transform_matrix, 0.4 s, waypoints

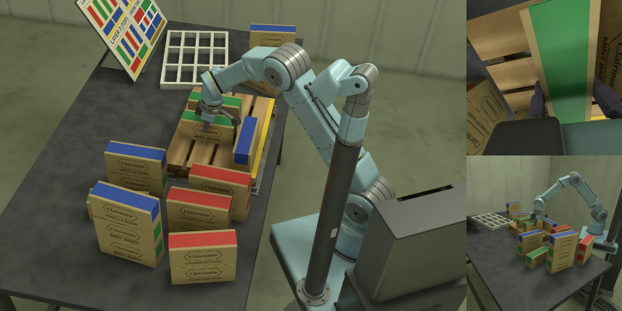R 559 296 843, 8 14 -99, 86 -50 0, 57. Base. Camera -735 663 2072, 66 -24 -71, -31 -95 3
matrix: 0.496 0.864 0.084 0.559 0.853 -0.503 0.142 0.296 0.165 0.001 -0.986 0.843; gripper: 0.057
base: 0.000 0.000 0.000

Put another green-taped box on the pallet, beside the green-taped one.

matrix: 0.496 0.864 0.084 0.558 0.852 -0.503 0.142 0.296 0.165 0.001 -0.986 0.843; gripper: 0.072
